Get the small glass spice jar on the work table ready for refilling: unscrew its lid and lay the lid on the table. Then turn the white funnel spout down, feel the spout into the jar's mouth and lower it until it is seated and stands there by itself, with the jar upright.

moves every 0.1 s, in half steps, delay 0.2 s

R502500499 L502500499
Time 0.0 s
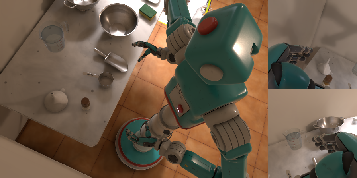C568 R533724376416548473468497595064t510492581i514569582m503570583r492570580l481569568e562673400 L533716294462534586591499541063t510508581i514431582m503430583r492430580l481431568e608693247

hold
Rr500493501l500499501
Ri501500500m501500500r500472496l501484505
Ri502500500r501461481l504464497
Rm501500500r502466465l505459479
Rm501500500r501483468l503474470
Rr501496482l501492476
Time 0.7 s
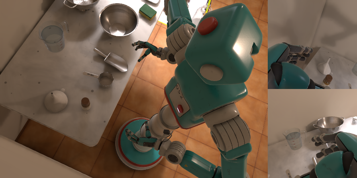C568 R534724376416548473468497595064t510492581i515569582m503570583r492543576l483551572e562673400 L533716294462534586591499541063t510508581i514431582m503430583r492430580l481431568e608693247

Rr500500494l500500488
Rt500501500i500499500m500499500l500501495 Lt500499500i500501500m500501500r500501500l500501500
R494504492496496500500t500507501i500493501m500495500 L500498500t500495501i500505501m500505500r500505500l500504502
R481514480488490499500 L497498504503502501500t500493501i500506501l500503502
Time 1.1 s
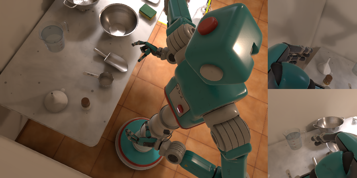C568 R534724376416548473468497595064t510492581i516569582m504570583r493526544l486525542e562673400 L533716294462534586591499541063t510508581i514431582m503430583r492430580l481431568e608693247

R461532459479480499500m500495500 L495496507506504504500i500506500m500505500r500505500
R439550437467468497500t500506501i500498500 L489494510507504505500t500498500i500501500m500501500r500504500l500503502
R423556423459460494500t501522500i499490501m500490500r500500498l501500499 L487494513507506505500t500485500i500507500m500504500
R414554414459456490500t500511500i499495500m500494500r500500499 L484492517509506504500t500498500i500501500m500501500
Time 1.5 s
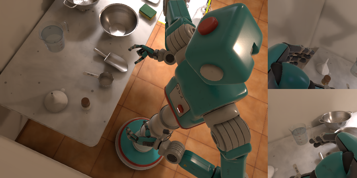C568 R529728371419546463460505592055t510499582i516563583m504565583r493526544l486526539e561675400 L532715295462532587592499540055t510501582i514437583m503435583r492435580l481434569e607694247

R408546408461454484500t501523496i499488500m500487499r500500498l500500498 L482492518510506506500t501481499i500511500m500506500
R404536408462452479500t499487499i501506499m500504500r500500501l500500501 L480492519510508506500t500507499i500497500m500501500
R402522408466452472500l500500501 L479490520510508506500
R405506409472454467500i501509499 L477488521510506506500m500498500
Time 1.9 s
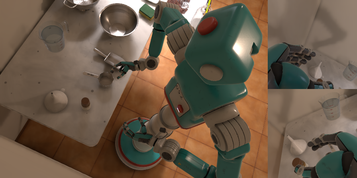C568 R511739352439534428436533569030t510515582i515555583m504556583r493526542l486526538e555683395 L528713299465525590593500536043t510493583i514442583m503438583r492438580l481437571e602696247

R415490417478458466500 L478490518507506505500
R433480431485464470500 L480492517504506504500
R448472441490470471500m500501500 L481494516504504503500
R458468452496476475500 L485494514503504501500
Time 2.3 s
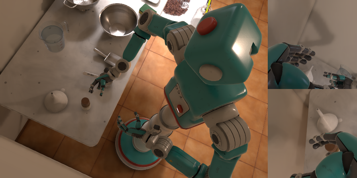C568 R491741333474525407429561536051t509501582i516562583m504562583r493526544l486526539e541688387 L523711303469517593595502531051t510500582i514438583m503438583r492438580l481437571e595699248

R465466462502480477500 L485494514503504501500
R472462463505480475500 L483494515
R477454463511480472500e434430453 L481494516500502500500
R479446463515480472500e447430453 L478496518497504499500
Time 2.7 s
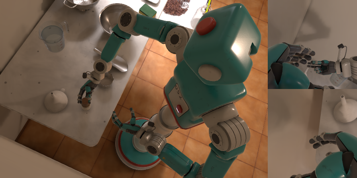C568 R482736322497524403438576520053t509500582i516562583m504562583r493526544l486526539e522679380 L518710307472515595596502528052t510500582i514438583m503438583r492438580l481437571e590700249

R489436465527480469500e453420448 L469494523495504498500
R497424468539482467500e463410445 L462492526494502496500
R505416479555486467500e474408444 L455492532490502494500e467496510
R516410496574492474500e486410446 L447490536484500490500e424490518
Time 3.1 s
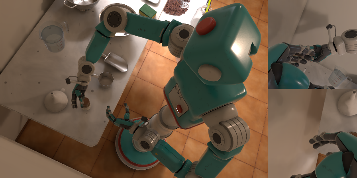C568 R478725314518533407453586521053t509500582i516562583m504562583r493526544l486526539e510663371 L513709311474517595597502526052t510500582i514438583m503438583r492438580l481437571e582701251

R522410522588504487500e498420456 L442488536479494490500e412484518
R523414549597516505500e506436472 L441482530478488491500e422482528
R519418569595522519500e509456487 L446478525478486491500e436482537
R513420583590528531500e508474498 L450476521477484494500
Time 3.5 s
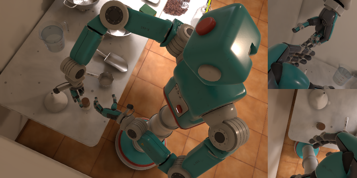C568 R480708314531570435467572561053t510500582i516562583m504562583r493526544l486526539e507644361 L501708319475528592596499527052t510500582i514438583m503438583r492438580l481437571e567699256

R508430577573526533500e505486502 L461478515482484496500
R506448555549520527500 L475482508487486497500
R506470530528512515500 L487488502493492499500
R505488511
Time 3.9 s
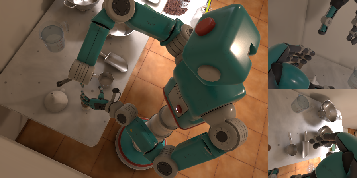C568 R481692332507599488476514596053t510500582i516562583m504563583r493526544l486526539e509636361 L489704323467544583593499537052t510500582i514438583m503438583r492438580l481437571e556696264

R505498502503500501500
R506500499
L504498500
hold
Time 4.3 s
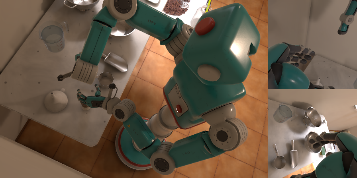C568 R481688337500600500480500598053t510500582i516562583m504562583r493526544l486526539e510634361 L487703323464547581591500541052t510500582i514438583m503438583r492438580l481437571e554695265

R504498498
hold
L505498497
hold
hold
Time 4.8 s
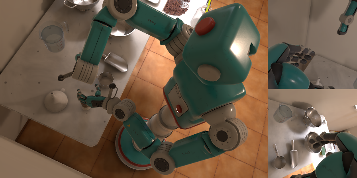C568 R481688337500600500480500598053t510500582i516562583m504562583r493526544l486526539e510634361 L487703324464547581591500541052t510500582i514438583m503438583r492438580l481437571e554695266

hold
R504502500 L504500500
R504506498e496518500 L504506498
R504514498e495532503 L504514498e498514501
R504522500e495540503 L504522498e498522501
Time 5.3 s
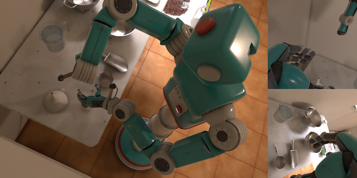C568 R481688337500600500480500598053t510500582i516562583m504562583r493526544l486526539e510634361 L487703324464547581591500541052t510500582i514438583m503438583r492438580l481437571e554696265

R504530500e495546503 L504528500e497530499
R504536500e494552501 L504536500e496536500
R504542498e494558501 L504542498e497540499
R504548498e493562499 L504548498e500542500
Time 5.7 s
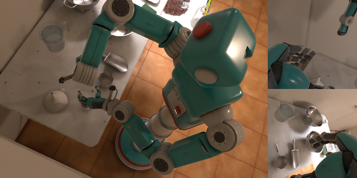C568 R481693337500600500480500598053t510500582i516562583m504562583r493526544l486526539e509642362 L487708324464547581591500541052t510500582i514438583m503438583r492438580l481437571e555700266

R504546498e493558499 L504548498e499542503
R504540500e496552500 L504540498e498540501
R504542500e496550500 L504540498e497540499
R504542500e495552498 L504542500e496540500
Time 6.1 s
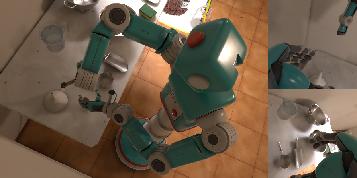C568 R481703337500600500480500598053t510500582i516562583m504562583r493526544l486526539e508655363 L487718324464547581591500541052t510500582i514438583m503438583r492438580l481437571e555710266

R504538498e496550497 L504538500e496540500
R504538498e496550497 L504538498e496540500
R504540498e496550497 L504540498e496540500
R504540500e496550497 L504540498e496540500
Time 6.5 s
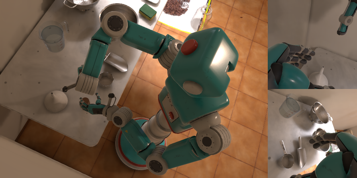C568 R481713337500600500480500598053t510500582i516562583m504562583r493526544l486526539e507665364 L487727324464547581591500541052t510500582i514438583m503438583r492438580l481437571e555719266

R504538500e497548499 L504538498e496540500
R504540500e496550497 L504540498e496540500
R504540498e496550497 L504540500e496540500
R504538498e496550497 L503538501e496540500
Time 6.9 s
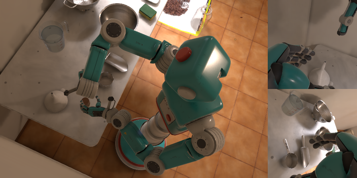C568 R481721337500600500480500598053t510500582i516562583m504562583r493526544l486526539e507676364 L487736323464547581591500541052t510500582i514438583m503438583r492438580l481437571e555728265

R504540498e496550497 L502540499e496542500
R504540500e496550497 L504540498e496542500
R504542500e496548497 L504542498e497542499
R504540498e496544497 L504540498e496540500
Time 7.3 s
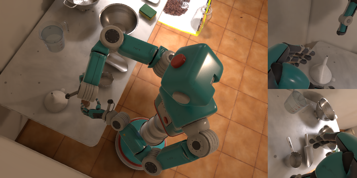C568 R481731337500600500480500598053t510500582i516562583m504562583r493526544l486526539e506686365 L487745324464547581591500541052t510500582i514438583m503438583r492438580l481437571e554738265

R502538499e496542496 L504538498e496540500
R503538501e496542497 L504538498e496540500
R504538500e496540497 L503538501e496540500
R504538498e496540496 L503538501e496540500
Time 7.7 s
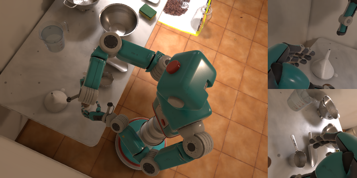C568 R481740337500600500480500598053t510500582i516562583m504562583r493526544l486526539e506696365 L487754323464547581591500541052t510500582i514438583m503438583r492438580l481437571e554747265

R504538498e496540496 L504538498e496540500
R504538498e496540497 L504538498e496540497
R504540500e496542497 L504540498e496542500
R503540501e496542497 L504540498e496542500
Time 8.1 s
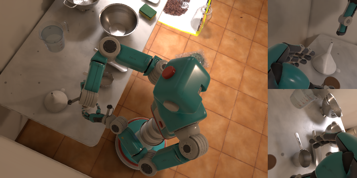C568 R481748337500600500480500598053t510500582i516562583m504562583r493526544l486526539e505705365 L487762323464547581591500541052t510500582i514438583m503438583r492438580l481437571e554756265

R502538499e496540497 L503538501e496542500
R504538498e496542496 L503540501e496542500
R504538500e496542497 L504540498e495542498
R504536500e496540497 L504536498e495542498
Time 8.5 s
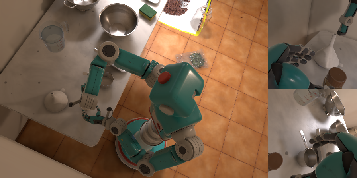C568 R481757337500600500480500598053t510500582i516562583m504562583r493526544l486526539e504713365 L487771324464547581591500541052t510500582i514438583m503438583r492438580l481437571e554766265

R504532498e496538497 L502530499e492540497
R504526498e496532497 L502524499e490534498
R503516501e496522497 L504518498e495522498
R503508501 L504508500e497510499
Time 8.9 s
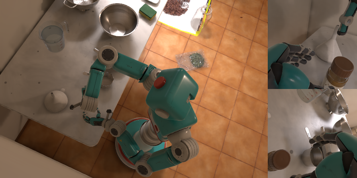C568 R481765337500600500480500598053t510500582i516562583m504562583r493526544l486526539e504722366 L487779323464547581591500541052t510500582i514438583m503438583r492438580l481437571e553775265

hold
R504500498
hold
hold
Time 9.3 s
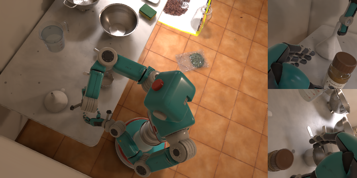C568 R481767337500600500480500598053t510500582i516562583m504562583r493526544l486526539e504725366 L488782324464547581591500541052t510500582i514438583m503438583r492438580l481437571e552778264

R502504499500502500500 L501504502t500504500i500496500m500495500r500496500l500496498
R502510499e498496492 L498510505t500505500i500495500r500495500
R503516501500504500500 L496518509
R501522502500506500500 L494524514500498500500
R500530500500506500500e495506491 L491526518
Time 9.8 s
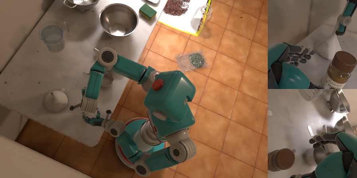C568 R481769337500600500481500598053t510500582i516562583m504562583r493526544l486526539e504724366 L487783324464547581591500541059t510504582i514434583m503435583r492434580l481434569e552779265

R500534500500506500500e495500485 L491528518498498501500
R500532500500506500500e495502485 L491526518
R501530502 L490524521e487494522
R503526501500502500500 L491520522e480488519
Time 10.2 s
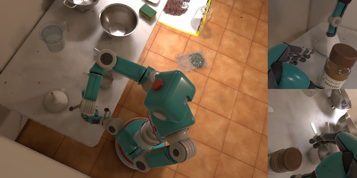C568 R480775337500600500485500599053t510500582i516562583m504562583r493526544l486526539e503725364 L485789328463547580591500542062t510505582i514433583m503433583r492433580l481433569e552779270

R502522499 L491516522e480486517
R502516499 L491512522e481488521
R504514500 L492510520e485490523
R504508500 L495508516e487490518
